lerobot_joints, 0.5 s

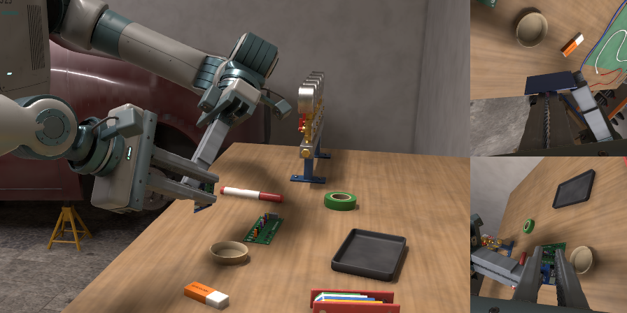R joints 25 81 -46 132 -121 17 -101, 534 -268 963, 63 64 -45, -3 -56 -83, 19. L joints 66 6 -70 90 -86 68 -80, 503 -228 958, -29 -67 -68, 52 -71 47, 4. Torso joints 707. Camera 664 -984 1202, -12 96 -25, 99 13 1
{"right_j1.pos": 24.6, "right_j2.pos": 81.0, "right_j3.pos": -45.9, "right_j4.pos": 131.7, "right_j5.pos": -120.7, "right_j6.pos": 17.0, "right_j7.pos": -100.7, "right_grip.pos": 15, "left_j1.pos": 65.8, "left_j2.pos": 6.5, "left_j3.pos": -69.6, "left_j4.pos": 90.3, "left_j5.pos": -86.4, "left_j6.pos": 68.2, "left_j7.pos": -79.6, "left_grip.pos": 3, "t1.pos": 707.3}

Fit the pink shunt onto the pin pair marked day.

{"right_j1.pos": 24.6, "right_j2.pos": 81.0, "right_j3.pos": -46.0, "right_j4.pos": 131.7, "right_j5.pos": -120.6, "right_j6.pos": 16.9, "right_j7.pos": -100.7, "right_grip.pos": 0, "left_j1.pos": 64.9, "left_j2.pos": 6.3, "left_j3.pos": -68.6, "left_j4.pos": 88.7, "left_j5.pos": -83.9, "left_j6.pos": 68.7, "left_j7.pos": -82.8, "left_grip.pos": 0, "t1.pos": 707.3}
